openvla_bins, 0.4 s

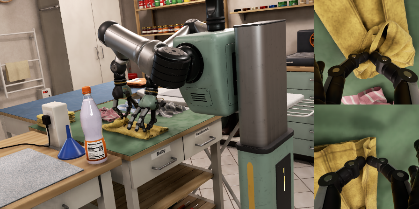R -48 103 1470, -14 99 -1, -67 -10 -74, 0, tips 0 -10 145, 23 78 145, 0 7 147, -23 78 145. L -157 48 1639, 10 97 24, -93 18 -31, 0, tips 0 14 146, 23 -89 140, 0 -2 147, -23 -78 145. Base. Camera 1347, -10 -97 -24

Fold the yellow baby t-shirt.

132 133 133 123 127 132 0 128 128 128 128 128 128 128 128 128 128 128 128 137 139 139 131 149 134 0 128 128 128 128 128 128 128 128 128 128 128 128 128 128 128
